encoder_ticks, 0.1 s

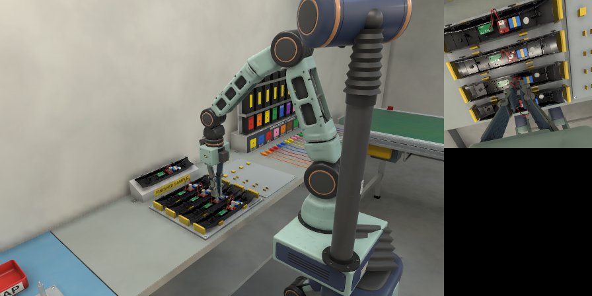R joints -8 14 -1 121 1 45 6, 420 49 866, 0 0 -100, 1 -100 0, 10. Torso joints 255. Base. Camera -306 800 1448, 63 -68 -37, -74 -67 -3
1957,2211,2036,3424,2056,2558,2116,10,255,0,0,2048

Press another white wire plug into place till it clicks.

1957,2211,2037,3423,2056,2558,2116,0,255,0,0,2048
